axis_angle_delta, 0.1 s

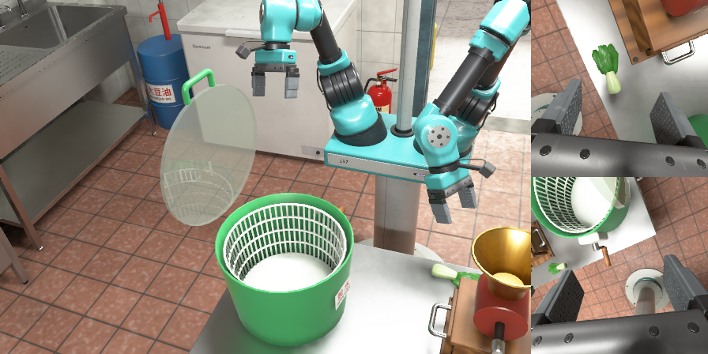R 521 -220 434, 46 8 -88, -22 -96 -20, 94. L 577 248 215, 30 38 -87, 87 -49 8, 81. Camera 1537 294 1060, -69 -39 -62, -41 90 -11

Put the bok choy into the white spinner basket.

right position: 0.0 0.0 0.0
left position: 0.8 0.7 -4.2; rotation: 0.22 -0.30 0.93 9.1
